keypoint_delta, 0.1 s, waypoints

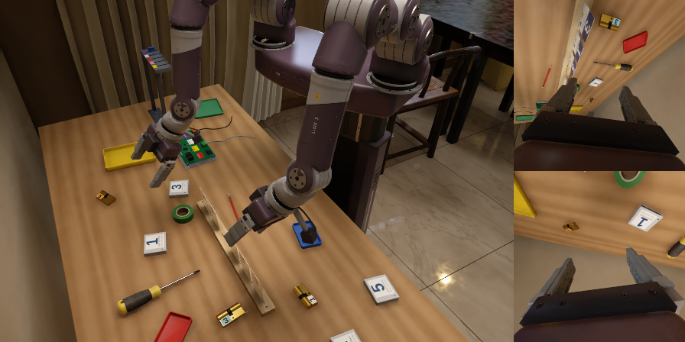R -300 673 837, -56 83 -8, 58 32 -75, 94. L -30 648 589, -53 83 15, -67 -31 -68, 78. Base. Camera 868, -1 63 78, 100 1 0

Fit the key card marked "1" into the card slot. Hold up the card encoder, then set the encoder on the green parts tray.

R497531442544536517496488479 L497515515512510559535494523 B500499500
